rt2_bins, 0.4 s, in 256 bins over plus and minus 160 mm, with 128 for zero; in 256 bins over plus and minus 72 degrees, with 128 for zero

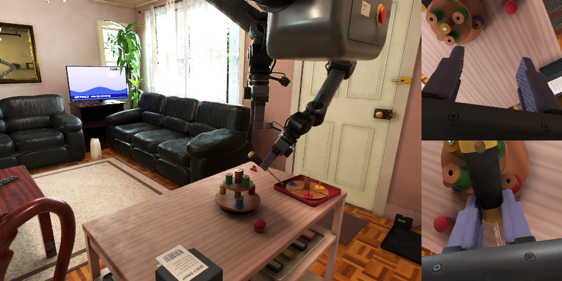R 248 -144 969, 41 42 -81, 47 -86 -21, 26. L 203 -13 1163, 0 -1 -100, -73 69 -1, 62. Base. Camera -292 664 1330, 70 -67 -27, -69 -72 1

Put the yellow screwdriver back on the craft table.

0 103 98 67 98 161 101 211 93 144 66 128 129 166 87 128 128 128
